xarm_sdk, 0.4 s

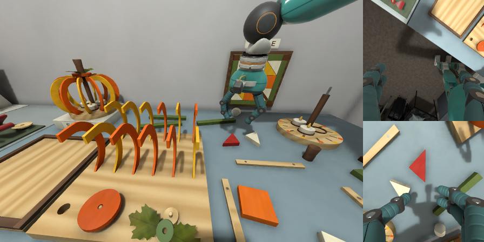R 429 -356 58, 7 -8 -99, 90 44 2, 45, tips 0 -31 145, 12 32 146, -12 31 147. L 299 371 317, 0 0 -100, 0 -100 0, 126, tips 0 75 145, 12 -74 147, -12 -74 147. Base. Head -25 29. Camera 190 -39 234, 79 -37 -48, -43 -90 0
right.set_servo_cartesian([428.7, -355.5, 58.4, 178.7, 5.9, 116.1])
right.set_gripper_position(302)
right.move_thumb(0.0, -30.6, 145.0)
right.move_index(11.5, 31.7, 146.2)
right.move_middle(-11.5, 31.0, 146.6)
left.set_servo_cartesian([298.8, 370.8, 316.6, 179.9, -0.3, 0.2])
left.set_gripper_position(850)
left.move_thumb(0.0, 75.1, 145.4)
left.move_index(11.5, -74.0, 146.6)
left.move_middle(-11.5, -74.0, 146.6)
base.move(0.0, 0.0, 0.0)
head.move(-25.3, 28.6)

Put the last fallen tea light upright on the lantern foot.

right.set_servo_cartesian([490.3, -424.4, 64.6, 176.5, 19.5, 120.0])
right.set_gripper_position(313)
right.move_thumb(0.0, -32.2, 145.7)
right.move_index(11.5, 31.4, 147.1)
right.move_middle(-11.5, 30.7, 146.2)
left.set_servo_cartesian([299.4, 370.8, 316.3, 179.9, -0.3, 0.1])
base.move(0.1, 0.1, 0.0)
